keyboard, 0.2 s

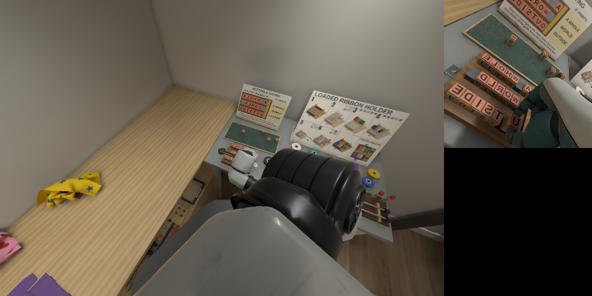R 112 681 379, 0 100 0, 43 0 90, 6, tips 15 32 123, 15 61 125, 7 45 63, -10 42 56, -22 42 51. Base. Head -44 55. Camera 737, 0 82 57, 100 0 0

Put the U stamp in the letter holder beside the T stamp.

> a1 f2 w1 x6
